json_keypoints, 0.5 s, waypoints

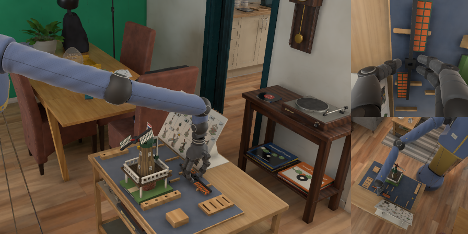R 968 -351 40, -2 -1 -100, -97 -24 2, 38, tips 0 -31 176, 15 29 178, -15 29 178. Base. Camera 332 -1804 1126, 30 84 -44, 95 -32 4
{"arm": {"points": [970.8, -349.2, 159.7, 996.3, -343.4, 39.0, 939.9, -357.6, 40.4], "thumb": [0.0, -31.3, 176.2], "index": [15.2, 29.3, 178.1], "middle": [-15.2, 29.4, 177.7]}, "base": [0.0, 0.0, 0.000]}

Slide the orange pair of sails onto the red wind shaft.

{"arm": {"points": [971.4, -349.4, 160.5, 990.7, -345.2, 39.9, 946.7, -356.3, 41.1], "thumb": [0.0, -24.5, 176.2], "index": [15.2, 21.0, 178.1], "middle": [-15.2, 22.9, 177.7]}}
